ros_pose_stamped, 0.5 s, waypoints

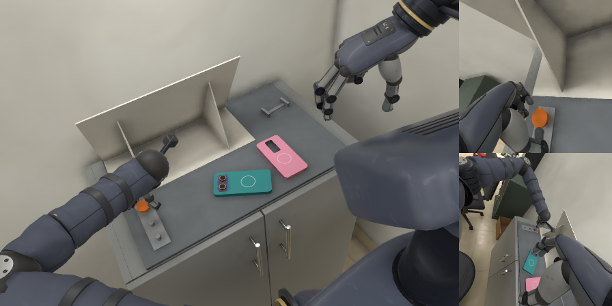R 307 -79 368, 0 -1 -100, 37 93 -1, 77, tips 15 1 124, 24 93 125, 6 93 126, -10 40 66, -22 39 59. L 549 328 40, -1 -1 -100, -70 -72 1, 28, tips 16 -17 107, 16 -77 108, 7 -44 75, -10 -40 66, -21 -39 60. Base. Camera -39 222 739, 67 -16 -72, -35 -93 -12
right_pose: {position: {x: 0.3073, y: -0.0791, z: 0.3680}, orientation: {x: 0.187, y: 0.982, z: -0.004, w: 0.001}}
right_gripper: {position: 0.0774}
right_thumb: {thumb_x: 0.0153, thumb_y: 0.0006, thumb_z: 0.1243}
right_index: {index_x: 0.0241, index_y: 0.0928, index_z: 0.1254}
right_middle: {middle_x: 0.0060, middle_y: 0.0930, middle_z: 0.1255}
right_ring: {ring_x: -0.0096, ring_y: 0.0405, ring_z: 0.0660}
right_little: {little_x: -0.0215, little_y: 0.0392, little_z: 0.0594}
left_pose: {position: {x: 0.5487, y: 0.3280, z: 0.0399}, orientation: {x: 0.927, y: -0.376, z: -0.002, w: 0.004}}
left_gripper: {position: 0.0285}
left_thumb: {thumb_x: 0.0163, thumb_y: -0.0168, thumb_z: 0.1069}
left_index: {index_x: 0.0164, index_y: -0.0768, index_z: 0.1078}
left_middle: {middle_x: 0.0066, middle_y: -0.0437, middle_z: 0.0746}
left_ring: {ring_x: -0.0096, ring_y: -0.0402, ring_z: 0.0658}
left_little: {little_x: -0.0215, little_y: -0.0389, little_z: 0.0596}
base: {forward: 0.0000, left: 0.0000, turn_left: 0.000}

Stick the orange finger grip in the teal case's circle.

right_pose: {position: {x: 0.3074, y: -0.0795, z: 0.3679}, orientation: {x: 0.187, y: 0.982, z: -0.003, w: 0.001}}
right_gripper: {position: 0.0772}
right_thumb: {thumb_x: 0.0153, thumb_y: 0.0010, thumb_z: 0.1243}
right_index: {index_x: 0.0240, index_y: 0.0923, index_z: 0.1254}
right_middle: {middle_x: 0.0059, middle_y: 0.0924, middle_z: 0.1256}
right_ring: {ring_x: -0.0096, ring_y: 0.0405, ring_z: 0.0661}
right_little: {little_x: -0.0214, little_y: 0.0392, little_z: 0.0594}
left_pose: {position: {x: 0.5490, y: 0.3280, z: 0.0269}, orientation: {x: 0.926, y: -0.377, z: -0.002, w: 0.003}}
left_gripper: {position: 0.0283}
left_thumb: {thumb_x: 0.0164, thumb_y: -0.0166, thumb_z: 0.1069}
left_middle: {middle_x: 0.0066, middle_y: -0.0437, middle_z: 0.0747}
left_little: {little_x: -0.0212, little_y: -0.0390, little_z: 0.0590}
base: {forward: -0.0001, left: 0.0000, turn_left: 0.000}
